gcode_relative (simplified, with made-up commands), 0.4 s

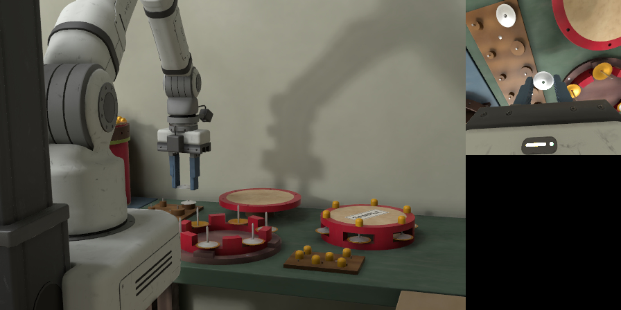R 639 38 97, 1 1 -100, -23 -97 -1, 37. Base. Camera -736 -436 397, 95 25 -16, 25 -97 -2

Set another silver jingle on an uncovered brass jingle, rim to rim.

G91 G1 X-68.1 Y-44.2 Z-4.0 A-0.4 B-0.2 C0.0 S33.0
